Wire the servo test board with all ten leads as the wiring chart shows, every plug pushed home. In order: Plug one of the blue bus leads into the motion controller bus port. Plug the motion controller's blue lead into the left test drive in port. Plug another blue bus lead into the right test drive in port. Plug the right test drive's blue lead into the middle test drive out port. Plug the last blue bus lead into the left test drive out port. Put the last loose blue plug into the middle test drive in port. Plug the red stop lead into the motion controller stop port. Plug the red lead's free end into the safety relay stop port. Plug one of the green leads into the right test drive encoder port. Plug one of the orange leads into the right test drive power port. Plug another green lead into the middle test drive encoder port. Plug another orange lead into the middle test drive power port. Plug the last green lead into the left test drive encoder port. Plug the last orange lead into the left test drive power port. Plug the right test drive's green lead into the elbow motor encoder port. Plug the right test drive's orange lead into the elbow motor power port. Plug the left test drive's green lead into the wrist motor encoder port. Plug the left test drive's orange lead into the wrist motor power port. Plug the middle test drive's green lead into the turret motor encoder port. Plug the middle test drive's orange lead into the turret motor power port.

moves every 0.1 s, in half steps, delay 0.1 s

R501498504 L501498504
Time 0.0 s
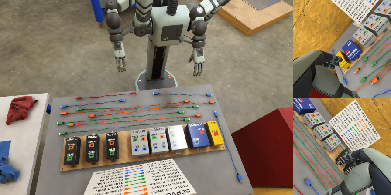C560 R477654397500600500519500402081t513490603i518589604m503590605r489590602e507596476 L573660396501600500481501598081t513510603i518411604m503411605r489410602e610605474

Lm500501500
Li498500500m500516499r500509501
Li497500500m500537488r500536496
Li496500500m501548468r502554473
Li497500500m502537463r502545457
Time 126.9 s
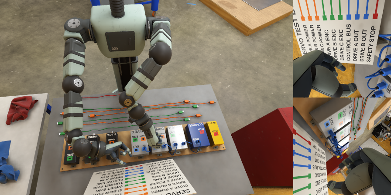C560 R489680278574531440548537579021t513516604i513562605m505536562r492534556e427645353 L525682300567574503495500600021t512484604i512437606m505464562r492466556e521607368

B492531500
B488541500
B486550500
B484556500
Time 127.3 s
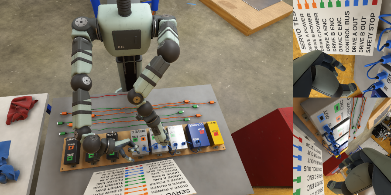C560 R500680283574531441548537579021t513516604i513562605m505536562r492534556e439644358 L537682304567574503495500600021t512484604i512437606m505464562r492466556e534607373

B483561500
B482564499
B482565500
B482564500
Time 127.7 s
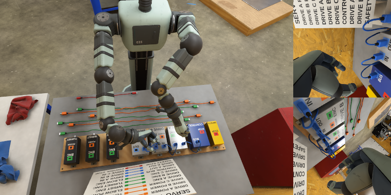C560 R524680293574531440549537579021t513516604i513562605m505536562r492534556e463645368 L561682315567574503495500600021t512484604i512437606m505464562r492466556e557607383

B483561500
B484556500
B486550500
B488543500
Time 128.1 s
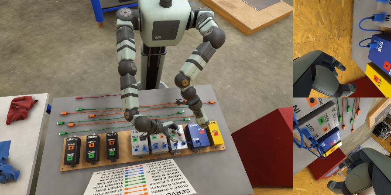C560 R551680304574531440548537579021t513516604i513562605m505536562r492534556e488645379 L587682326566575503495500600021t512484604i512437606m505464562r492466556e582607394

B490534500
B493523500
B497512500
hold
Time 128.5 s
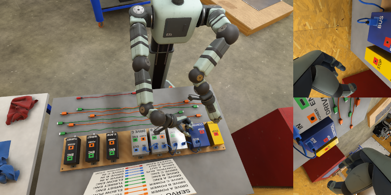C560 R565680311574531440548537579021t513516604i513562605m505536562r492534556e502645385 L602682332566575503495500600021t512484604i512437606m505464562r492466556e597608400

hold
hold
hold
hold
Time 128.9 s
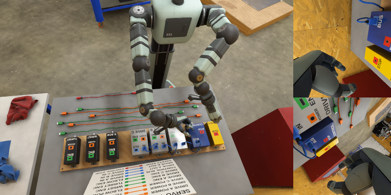C560 R564680310574531440549537579021t513516604i513562605m505536562r492534556e503645385 L601683332567574503495500600021t512484604i512437606m505464562r492466556e598608400

hold
hold
hold
hold
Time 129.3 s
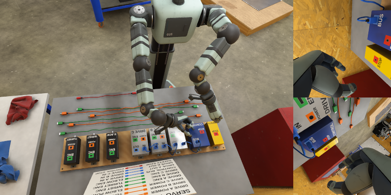C560 R565680311574531440548537579021t513516604i513562605m505536562r492534556e503645385 L602682332567575503495500600021t512484604i512437606m505464562r492466556e598607401

hold
hold
Re492490497
Re486482497
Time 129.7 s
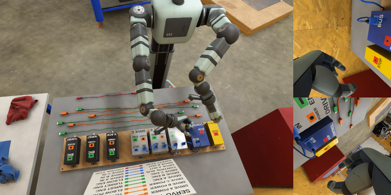C560 R565680311574531440549537579021t513516604i513562605m505536562r492534556e503645385 L602682332567574503495500600021t512484604i512437606m505464562r492466556e598607401

R499496509501502502500t500502500i500498500e483474496
R491500521508510503500t500505500i500495500e471450492
R479504534517520506500e463416493
R468506544524530508500t500504500i500496500e465392498
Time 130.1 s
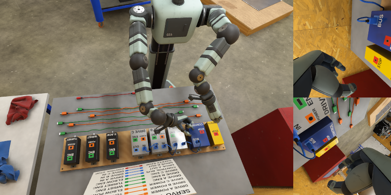C560 R565681312572533439551536579018t513518604i513561605m505536562r492534556e498637384 L602682332567574503495500600021t512484604i512437606m505464562r492466556e598607401

R464508550529536508500t500503500i500497500r500500499e476394509
R459512554534540511500t500499500i500499500r500500499
R454514558539544513500t500499500i500499500
R449520562544550513500t500504499i501494499m500500499
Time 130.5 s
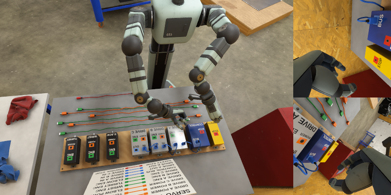C560 R556683320553550431568524569012t513522604i513557605m505536562r492534555e492613386 L602682332567574503495500600021t512484604i512437606m505464562r492466556e598607401

R447518563544552513500t499500500i499500500m500500501r500500501
R446518561544554515500t500502500i500498500m500500501
R446516561544554515500t499499501i499503501m500500501
R446518561546554514500i500502500
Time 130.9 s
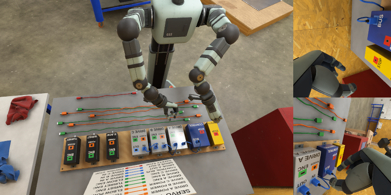C560 R543688333521575437589513544011t513522604i513555605m505536562r492534556e489597392 L602682332567574503495500600021t512484604i512437606m505464562r492466556e598608400

R444520560545552511500
R439522560545554506500
R436524563546554502500
R434526564544554496500e446504510
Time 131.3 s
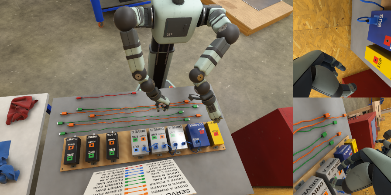C560 R530693346494593463599510509012t512522605i513557605m505536563r492534556e486590396 L602682332567574503495500600021t512484604i512437606m505464562r492466556e598608400

R433528564541556489500
R429530566540556482500
R427532567538554477500
R425536567534554472500
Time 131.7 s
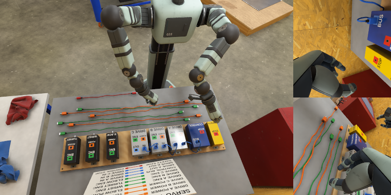C560 R515700361494600497596505471012t512522605i513557605m505536563r492534556e471592399 L602682332567574503495500600021t512484604i512437606m505464562r492466556e598607400

R426536569531554469500
R424538570530556467500
R426536569528556468500
R427538571528554468500
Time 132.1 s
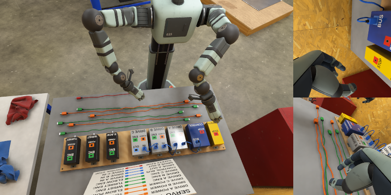C560 R500708376520596519576496435012t512522605i513557605m505536563r492534556e448603409 L602682332567574503495500600021t512484604i512437606m505464562r492466556e598608400

R428538568528554468500
R430542568528554468500
R445546558524550467500
R462550540516546470500
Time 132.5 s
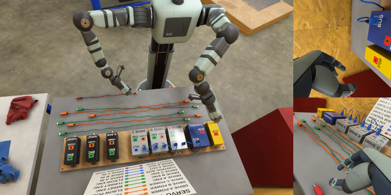C560 R485716391552582523543498410012t512522605i513557605m505536563r492534556e432616427 L602682332567574503495500600021t512484604i512437606m505464562r492466556e598608400

R479550523509540473500
R493542509505530479500
R498524505502516489500
hold
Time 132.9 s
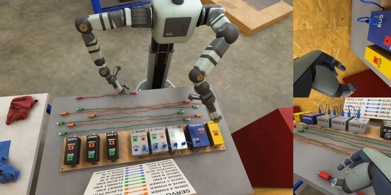C560 R480726396573568511515500401012t512522605i513557605m505536563r492534556e425634443 L602682332567574503495500600021t512484604i512437606m505464562r492466556e598608400

hold
hold
hold
hold
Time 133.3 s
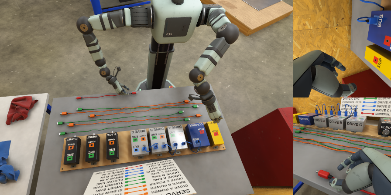C560 R480727396574567510513500401012t512522605i513557605m505536563r492534556e425636446 L602682332567574503495500600021t512484604i512437606m505464562r492466556e598608400

R503498503
R506496504
R505496502
hold
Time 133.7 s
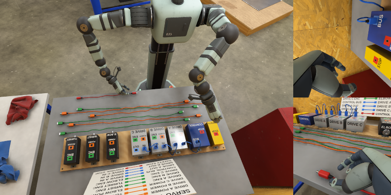C560 R481727396574567510513500401012t512522605i513557605m505536563r492534556e425636446 L602682332567574503495500600021t512484604i512437606m505464562r492466556e598608400

hold
hold
R524510501498502501500
R544522502e502556549
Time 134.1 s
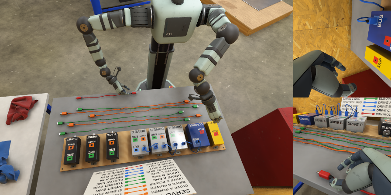C560 R481728396573567510513500401012t512522605i513557605m505536563r492534556e425636446 L602682332567574503495500600021t512484604i512437606m505464562r492466556e598608400

R542528503
R529528504
R514520503
hold
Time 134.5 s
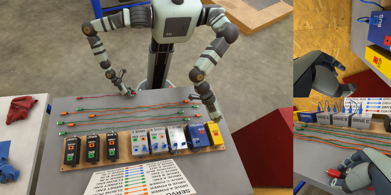C560 R489733396574567509512499401012t514522605i513557605m505536563r492534556e426648455 L602682332567574503495500600021t512484604i512437606m505464562r492466556e598608400

hold
R501498504i499500500
R501494504t498503499
R501494504t499506499i500496500
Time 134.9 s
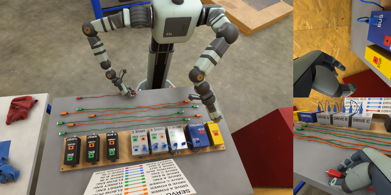C560 R489733396574567509513500401012t514522605i513557605m505536563r492534556e426649455 L602682332567574503495500600021t512484604i512437606m505464562r492466556e598608400

Rt499505500
Rt500504500i500496500
Rt500503500i500496500
Rt500504500i500496500
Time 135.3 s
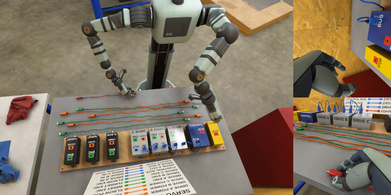C560 R489733396574567509512500401005t513527604i513553605m505536563r492534556e426648455 L602682332567574503495500600021t512484604i512437606m505464562r492466556e598608400

Rt500504500i501495500
Rt500502499i500498499
Rt501506498i501494498m500500498r500500498
Rt501510496i502490496m500500497
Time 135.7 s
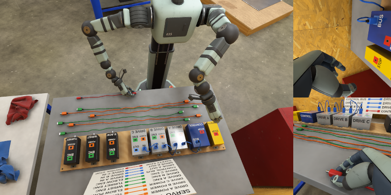C560 R489733396574567509512500401003t513528605i513551606m505536563r492534556e426648455 L602682332567574503495500600021t512484604i512437606m505464562r492466556e598608400

Rt501511496r500500497
Ri502489496m500500497
Rt501510497m500500497r500500498
Rr500500498
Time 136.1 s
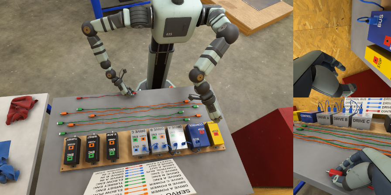C560 R489733396574567509512500401001t513529604i514550605m505537559r492534553e426648455 L602682332567574503495500600021t512484604i512437606m505464562r492466556e598608400

Rm500500497r500500498
hold
Rm500500497r500500498
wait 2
R499468503i501490497m500501498r500501498 L507500502500506500500
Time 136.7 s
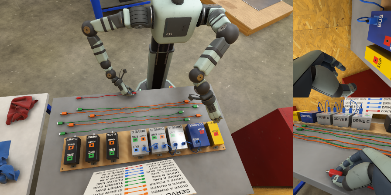C560 R489733396574567509512500401002t513529604i514550605m505537555r492534550e426648455 L602682332567574503495500600021t512484604i512437606m505464562r492466556e598608400

R501436502500498500500 L511502500500514500500
R509416501500492500500e502384392 L515504501500520500500
R515408501499482498500e525380386 L519508499500526500500
R519402499499468498500t502509497i501491497r500501499e539382401 L523508498501530502500
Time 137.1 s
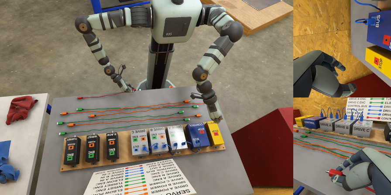C560 R489720396573567512516500401002t513529604i514550605m505538553r492535548e425632442 L604683331567574496506500600021t512484604i512437606m505464562r492466556e602606401

R524400501500456500500e549388426 L523510498501534502500
R529400502500450500500 L523508500498536501500
R529398502500446500500 L526510501498540501500
R530398501502444499500 L526508496501542502500
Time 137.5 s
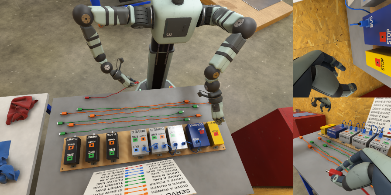C560 R494699396565567534547500412002t514529604i513550605m505538553r492536547e435608425 L608685329564574479531500595021t512484604i512437606m505464562r492466556e614602403

R532398500502444499500 L530512495501544502500
R532402500500446500500 L530512495498544501500
R533404502499446498500 L528510496498544501500
R540406504501446497500 L528508496500544500500
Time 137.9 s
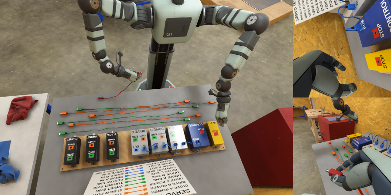C560 R500677397546567558578500438002t514529604i513550605m505538553r492536547e448590420 L614688327554574460560500580021t512484604i512437606m505464562r492466556e627599408

R547412506502446499500 L528508494500542500500
R560420505500446500500 L526508494499538503500
R569430508500450500500 L524508495499536503500
R579440510502452499500e536500465 L522508496500534500500e532530505
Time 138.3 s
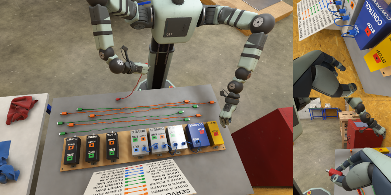C560 R510659398520567571596500473002t514529604i513550605m505538553r492536547e457582418 L619690325540574446580500560020t512484604i512437606m505464562r492466556e637602411

R586450512501454497500t500509498e537510458 L518508497500530500500
R589460513499456498500 L514504497498522501500
R589466513499458498500 L512504498500516500500
R589466513502460499500 L506500500500510500500
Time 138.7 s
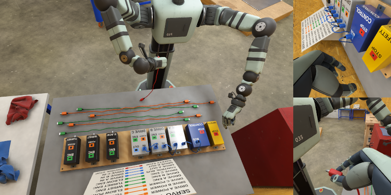C560 R528649400494567574600500507002t513529605i513550605m505538553r492536547e467581411 L622692323529574439590500543020t512484604i512437606m505464562r492466556e643607413

R589468515502462499500
R589470515499462498500
R585478515497464497500
R561510513489474494500
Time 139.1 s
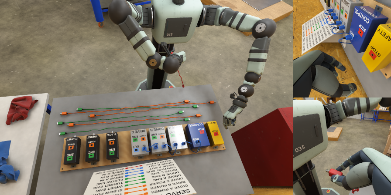C560 R546643402473567569593500536002t513529605i513550605m505538553r492536547e481586400 L623692323527574439592500540020t512484604i512437606m505464562r492466556e643608413

R534548511481490490500
R512568504474500488500
R504572494472506487500
R508568476466508485500
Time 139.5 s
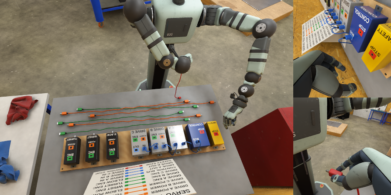C560 R554653402473578556590501543002t513529605i513550605m505538553r492536547e495584400 L623692323527574439592500540020t512484604i512437606m505464562r492466556e643608413

R518562457464508484500
R528552444465508486500
R534544438465508486500
R535542435463510486500
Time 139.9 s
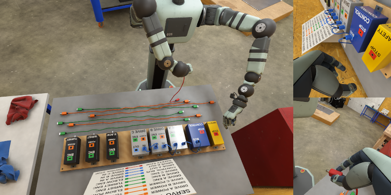C560 R559666391485592536593501537002t513529605i513550605m505538553r492536547e504581402 L623692323527574439592500540020t512484604i512437606m505464562r492466556e643608413

R533540436463510486500
R533538436463508488500
R535538435463508488500
R536536433465508488500
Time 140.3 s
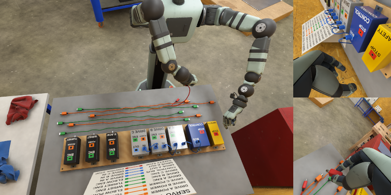C560 R567675376495599511595501531002t513529605i513550605m505538553r492536547e512584401 L623692323527574439592500540020t512484604i512437606m505464562r492466556e643608413

R536536433466508489500
R536534433464508490500
R536534433464508490500 L497498503
R536534433464508490500
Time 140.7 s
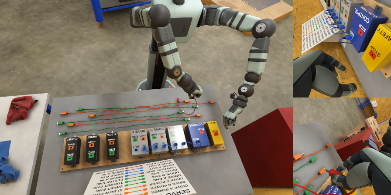C560 R576683359502599485597501525002t513529605i513550605m505538553r492536547e518589399 L623692323527574439592500540020t512484604i512437606m505464562r492466556e643608413

R538532432464508490500
R538530432465506492500e515552477
R538530432467506491500e510558475
R537532430467508491500e508566476
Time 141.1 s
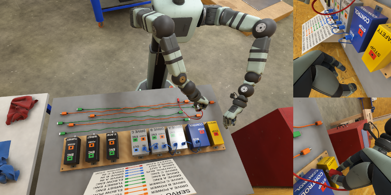C560 R585690343507591460598501520002t513529605i513550605m505538553r492536547e524598396 L623692323527574439592500540020t512484604i512437606m505464562r492466556e643608413

R539534434467508491500e508574477
R532538438467508493500e511582479
R525544448473508496500e512582487
R514550465481506496500e516580492
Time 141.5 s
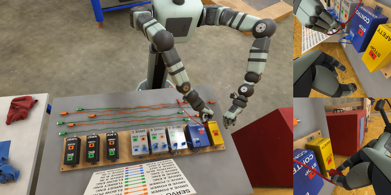C560 R593698328508579440599501515002t513529605i513550605m505538553r492536547e526612391 L623692323527574439592500540020t512484604i512437606m505464562r492466556e643608413

R505548481488502496500e509568496
R500528494
hold
R496498501
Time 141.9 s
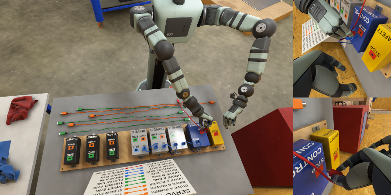C560 R594706323509575434599500513002t513529605i513550605m505538553r492536547e528625390 L623692323527574439592500540020t512484604i512437606m505464562r492466556e643608413

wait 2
R497498503
hold
Rt501510497i502490497
L496498501
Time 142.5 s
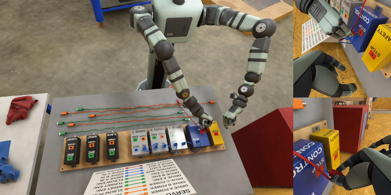C560 R594706323509575434599500513002t513529605i513550605m505538553r492536547e528625390 L623692323527574439592500540020t512484604i512437606m505464562r492466556e643608413

hold
hold
hold
R496510500497500499500
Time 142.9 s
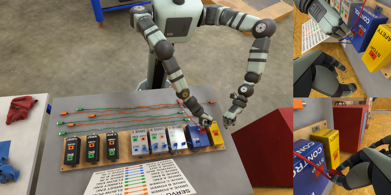C560 R594706323509575434599500513002t513529605i514550605m505538553r492536547e528625390 L623692323527574439592500540020t512484604i512437606m505464562r492466556e643608412

R493518498495500498500
R494514500495500498500
hold
hold
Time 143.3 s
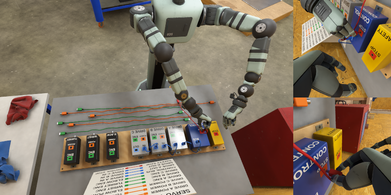C560 R594709323509573432599499513002t513529605i514550605m505538553r492536547e528628390 L623692323527574439592500540020t512484604i512437606m505464562r492466556e643608412

L497496503
hold
hold
R496498501
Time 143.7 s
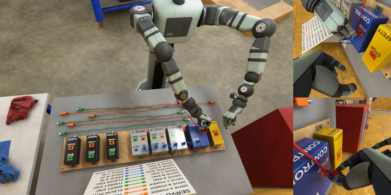C560 R594709323510573432599499513002t513529605i514550605m505538553r492536547e528628390 L623692323527574439592500540020t512484604i512437606m505464562r492466556e643608412

R494498502
hold
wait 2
R499496503t501513496i502487496
R501498502i502487495
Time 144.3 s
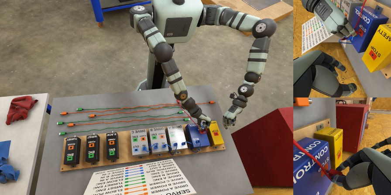C560 R593709323510573432599499513002t513529605i514550605m505538553r492536547e527628390 L623692323527574439592500540020t512484604i512437606m505464562r492466556e643608412

R499502503t501513495
R497506503t501514495i501486495
R497506503
R499506503
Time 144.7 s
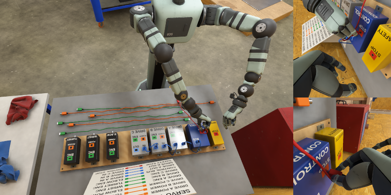C560 R594710323510573432599499513002t513529604i514550605m505538553r492536547e528629390 L623692323527574439592500540020t512484604i512437606m505464562r492466556e643608412

R499504503
hold
hold
R493508503t503516494i503483493
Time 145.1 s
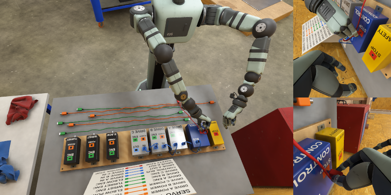C560 R594710323510572432599499513002t512530604i513550606m505538553r492536547e528630390 L623692323527574439592500540020t512484604i512437606m505464562r492466556e643608412

R488514502t504525489i505475488m500500501
R486518503t505528486i506471485
R485520501
R485518501503502501500t505528486m500500499
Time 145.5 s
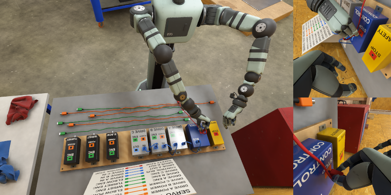C560 R593711323510572431599498513000t511531604i513550606m505538553r492536547e527631390 L623692323527574439592500540020t512484604i512437606m505464562r492466556e643608412

hold
hold
hold
R485520499
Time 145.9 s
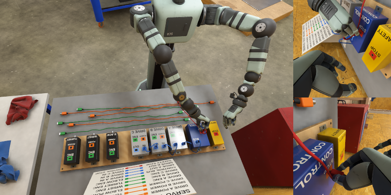C560 R593712323511572432599497513000t511532604i513551606m505538552r492536547e527631390 L623692323527574439592500540020t512484604i512437606m505464562r492466556e643608412

R482526498
R480532497
R478532498
R478526498
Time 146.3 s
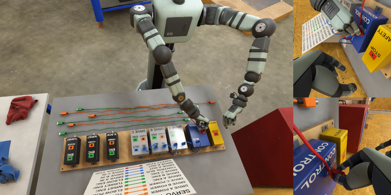C560 R593713323511572432599497513000t510533603i513552606m505538552r492536547e527633390 L623692323527574439592500540020t512484604i512437606m505464562r492466556e643608412

Ri507467483
hold
hold
R487514499t507520491i506469486m500500501
